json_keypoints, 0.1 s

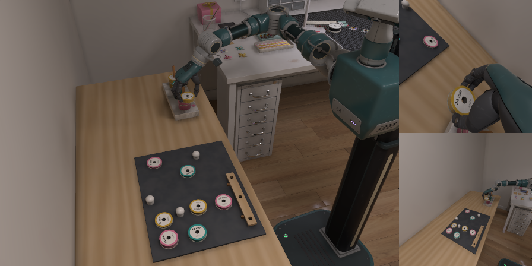R 490 -419 158, 1 0 -100, 100 9 1, 49, tips 15 14 124, 24 78 125, 6 78 125, -10 42 56, -22 42 51. Base. Camera 825 700 948, -25 -72 -64, -94 34 -3
{"arm": {"points": [489.2, -418.6, 278.2, 455.7, -421.5, 158.1, 524.0, -415.5, 158.4], "thumb": [15.0, 14.4, 124.2], "index": [23.6, 77.8, 125.4], "middle": [6.0, 78.2, 125.4], "ring": [-10.3, 42.0, 56.2], "little": [-21.9, 41.9, 50.6]}, "base": [0.0, 0.0, 0.000]}

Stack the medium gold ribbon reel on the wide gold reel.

{"arm": {"points": [485.0, -477.3, 284.7, 458.3, -478.9, 164.6, 512.2, -476.6, 164.8], "thumb": [16.0, 29.2, 122.2], "index": [22.8, 69.9, 124.5], "middle": [5.6, 70.4, 123.2], "ring": [-10.0, 41.8, 56.5], "little": [-21.5, 41.9, 50.5]}, "base": [0.0, -0.2, 0.000]}
